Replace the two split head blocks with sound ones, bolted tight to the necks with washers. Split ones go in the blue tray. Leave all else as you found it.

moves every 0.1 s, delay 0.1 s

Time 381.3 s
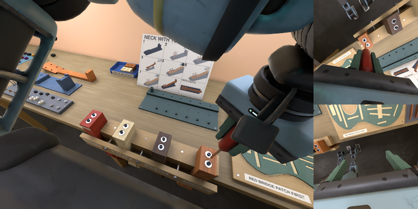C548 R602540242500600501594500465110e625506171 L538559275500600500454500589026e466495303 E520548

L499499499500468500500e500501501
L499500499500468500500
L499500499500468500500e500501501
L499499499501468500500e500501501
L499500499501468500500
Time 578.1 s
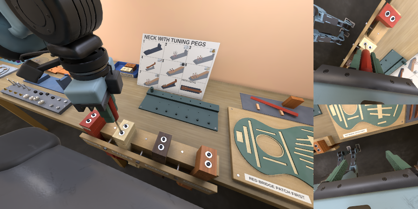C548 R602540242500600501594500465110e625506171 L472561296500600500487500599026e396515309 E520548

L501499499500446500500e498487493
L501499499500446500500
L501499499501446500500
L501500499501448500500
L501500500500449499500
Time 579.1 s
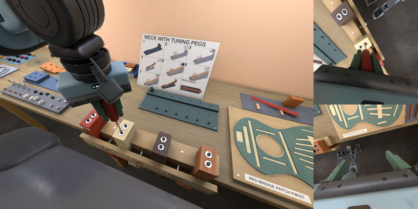C548 R602540242500600501594500465110e625506171 L473561295500600500414500450026e396508305 E520548

L500502501501481500500
L500503500501495500500e500503502
L500503500
L500503500
hold
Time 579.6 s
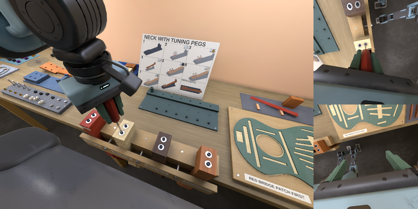C548 R602540242500600501594500465110e625506171 L474562296500600500430500429026e397508306 E520548

L500501500500500500500
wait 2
L499501500500523500500
L499501500499546500500
L499501500499555500500
L498501500500555500500e500511505
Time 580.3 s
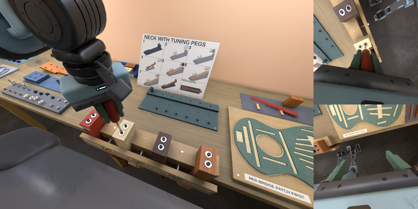C548 R602540242500600501594500465110e625506171 L473562295500600500411500455026e397511307 E520548

L498501500500556500500
L498501501500556500500e500510504
L498501501499556501500
L499501501500555501500
L499501502500555501500e501508504
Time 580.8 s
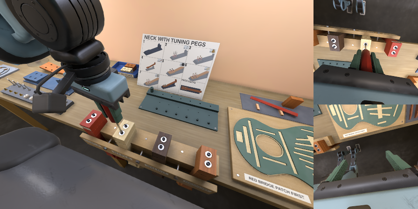C548 R602540242500600501594500465110e625506171 L473562295500600500416500554026e397517310 E520548

L499501502500555500500
L499501502500556500500
L499501502500556500500
L500501502500555501500e502509505
L500501502500551501500
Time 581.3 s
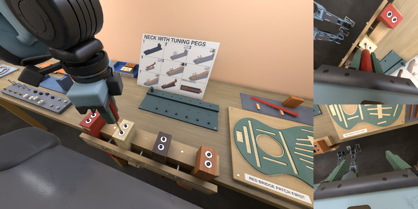C548 R602540242500600501594500465110e624506171 L472562296501600500504500600026e398522312 E520548

L500501502500533501500
hold
hold
L499501500501500500500
hold
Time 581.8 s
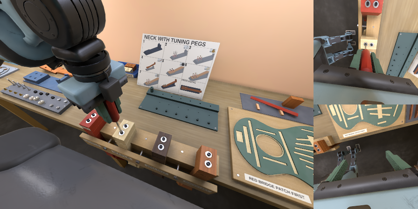C548 R602540242500600501594500465110e625506171 L472562296500600499551501586026e399525314 E520548

L500501501501503500500
L500501501500522501500
L500501502500543501500e502505503
L500501502500552500500
L501501501500555500500
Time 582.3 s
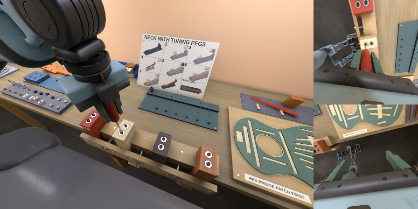C548 R602540242500600501594500465110e624506171 L472562296500600499576500565026e399526314 E520548

L501501501501556501500
L501501501501552501500e506508504
L500501501500532500500
L500501501500512500500
hold
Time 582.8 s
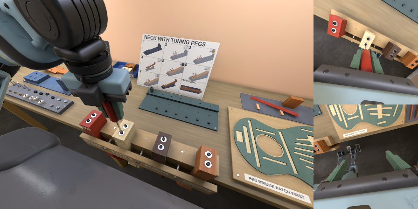C548 R602540242500600501594500465110e624506171 L473562297500600499598500482026e401531316 E520548

hold
L500501501501522500500
L501501501501545500500e504504502
L501501500500553501500e502500502
L501501500500551501500e502501502
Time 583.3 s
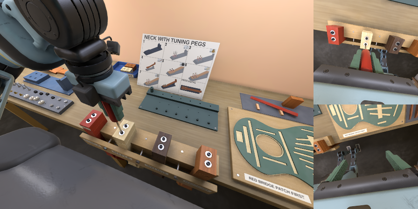C548 R602540242500600501594500465110e625506171 L473563297500600499587499451026e402533317 E520548

L500501500500534500500
hold
hold
hold
L500501500500524501500e499491498
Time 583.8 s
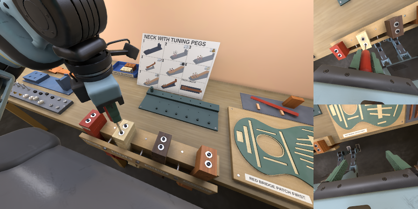C548 R602540242500600501594500465110e624505171 L474562296501600500554499416026e403533317 E520548

L500501500500542501500
L500501500501532501500
hold
hold
hold
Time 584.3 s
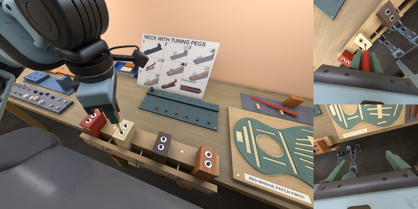C548 R602540242500600501594500465110e624506171 L474562296501600500517500402027e403532317 E520548

L500501501501497501500
L500501501501492501500
L500500502501489501500e499494499
L500500502500488500500e496492498
L500500501501492500500
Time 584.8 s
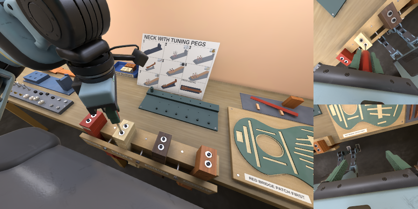C548 R602540242500600501594500465110e625506171 L474563296500600500526500404026e403531317 E520548

hold
hold
hold
L500499501
L500498501
L500497501
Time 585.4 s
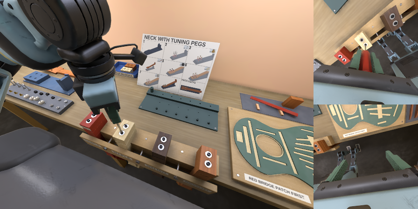C548 R602540242500600501594500465110e625506171 L474563296500600500533500406026e403530317 E520548

L500495501
L500494501
L500495500
L500495500
L500495500499497500500
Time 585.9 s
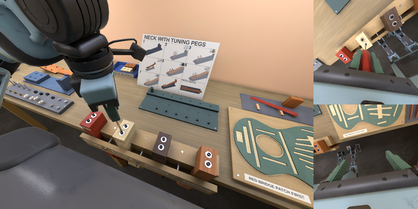C548 R602540242500600501594500465110e625506171 L474560297500600501533501406026e403529316 E520548

L500496500500480500500e497491497
L500498500500461500500e494488495
L500498499500453500500
L500498499501451500500
L500498500501451500500e496488495
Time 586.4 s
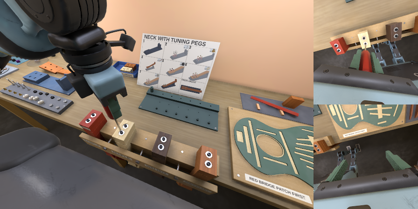C548 R602540242500600501594500465110e624506171 L474558296500600500573500431026e402524315 E520548

L500499500500451500500
L500498500500451499500
L500498500501451500500e495488494
L500498500501451500500
L500498500500451500500
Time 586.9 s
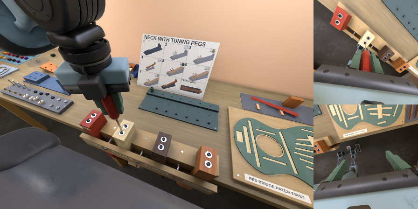C548 R602540242500600501594500465110e625506171 L474557296500600500599500516026e400519312 E520548

L500498500500451500500
L500499500500451500500e498487493
L501498500501451500500
L500498500501451500500
L500498500500451500500
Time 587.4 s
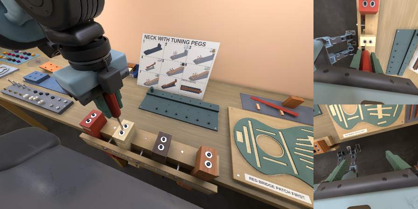C548 R602540242500600501594500465110e625506171 L474557297500600500546500589026e398513309 E520548

L500498501500454500500e498490494
L502499507500468500500
L504500515500483500500
L508500528500488500500
L511500540501485500500
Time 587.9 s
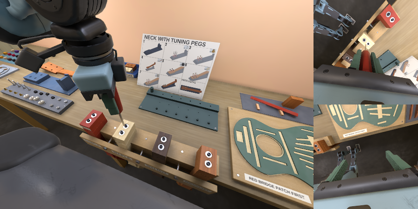C548 R602540242500600501594500465110e625506171 L475556300500600500481500598026e398510308 E520548

L512500546501482500500e513499506
L513500548501481500500e515499507
L513499549501481500500e517500508
L513500550500481500500e520500509
L514501549500481500500e522498508
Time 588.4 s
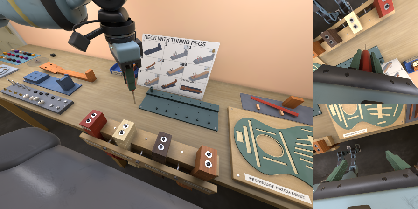C548 R602540242500600501594500465110e625506171 L482556324500600500450500587026e406510312 E520548

L514502549501480500500
L513505548501480500500
L513509547501481500500
L513515545501481500500
L512520544501481500500e529510509
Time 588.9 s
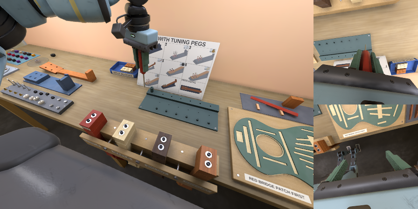C548 R602540242500600501594500465110e625506171 L489558350500600499422500563026e419512317 E520548

L512523541501482500500e530511508
L511524537501483500500e529514507
L507522525501489500500e520514506
L504517513501495499500e509510504
L502509504501498499500
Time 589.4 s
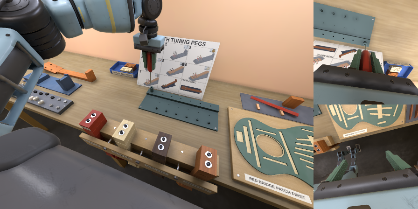C548 R602540242500600501594500465110e624506171 L494570370499600500407500536026e434519321 E520548

hold
hold
L500499500
hold
hold
L500499500
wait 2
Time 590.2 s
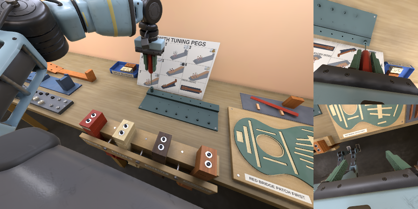C548 R602540242500600501594500465110e624506171 L494572371500600500406500535026e435520321 E520548

hold
L500503500
L501508500
L501512500
L500513500
L499510500
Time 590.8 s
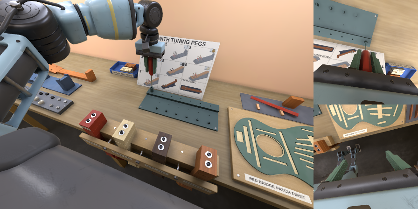C548 R602540242500600501594500465110e624506171 L495576371500600500406500535026e435521322 E520548

L500506500
L500503500
hold
L500500500
hold
L500501500
L500505500
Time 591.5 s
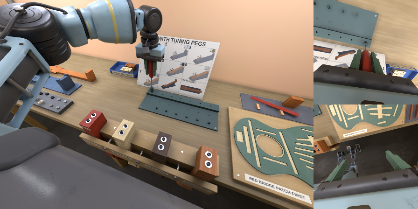C548 R602540242500600501594500465110e624506171 L495579371500600500406500535026e434523322 E520548

L500510500
L500516500
L500520500
L500518500e500506502
L500513500e501503501
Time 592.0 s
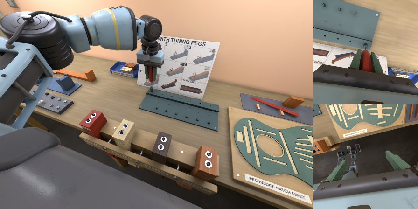C548 R602540242500600501594500465110e624506171 L495586371500600500406500535026e434526323 E520548

L501506500
hold
hold
hold
L500500500500500500518
hold
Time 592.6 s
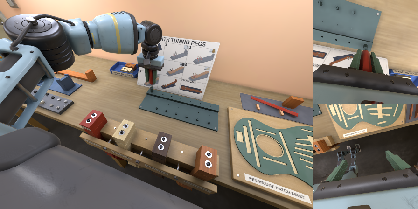C548 R602540242500600501594500465110e625506171 L495589371500600500406500535026e434527323 E520548

hold
hold
hold
hold
L500494500
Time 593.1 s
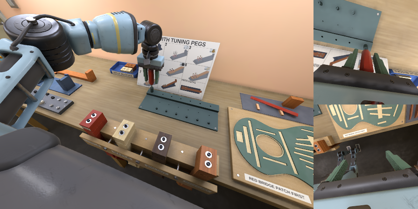C548 R602540242500600501594500465110e625506171 L495589371500600500406500535044e434527323 E520548

L500486500
L500473500
L500463500
L500456498e504478495
L498456493
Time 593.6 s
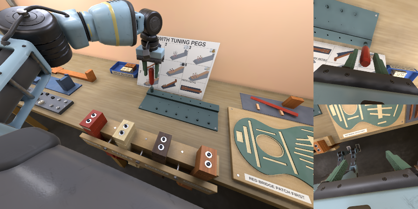C548 R602540242500600501594500465110e625506171 L495579371500600500406500535044e434523322 E520548

L492465480
L487478466
L485484461e466485490
L486487463
L490491472
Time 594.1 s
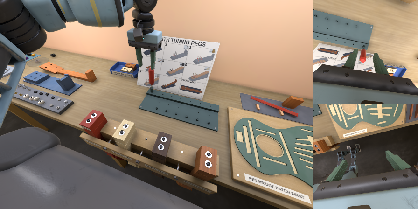C548 R602540242500600501594500465110e625506171 L490562359500600501406500535044e424513318 E520548

L494494483
L497498492
hold
hold
hold
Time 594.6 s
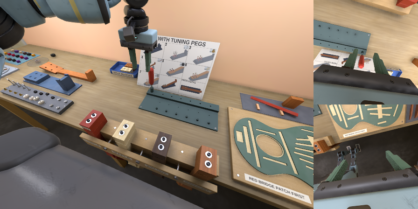C548 R602540242500600501594500465110e625506171 L487559350500600500406500535044e417511316 E520548

hold
hold
hold
hold
hold
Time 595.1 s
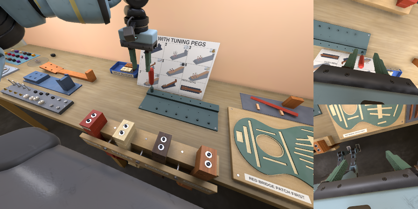C548 R602540242500600501594500465110e625506171 L487559350500600500406500535044e418511316 E520548

hold
hold
hold
hold
hold
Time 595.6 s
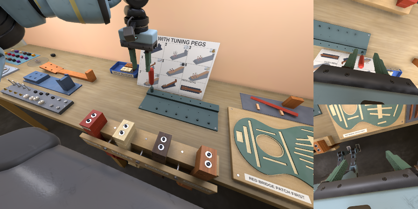C548 R602540242500600501594500465110e625506171 L487559350500600500406500535044e418511316 E520548

done
